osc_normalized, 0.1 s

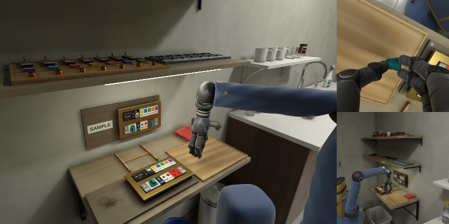R 553 -56 85, -3 4 -100, -74 67 5, 17, tips 0 -19 176, 15 20 178, -15 20 178. Base. Camera -209 233 602, 91 -17 -38, -17 -98 2

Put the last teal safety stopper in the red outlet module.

[-0.064, 0.095, 0.003, -0.004, -0.001, 0.224, 0.98, 0.000, 0.000, 0.000, 0.000, 0.000, 0.000, 0.000, 0.000, 0.000, 0.000, 0.000, 0.000]
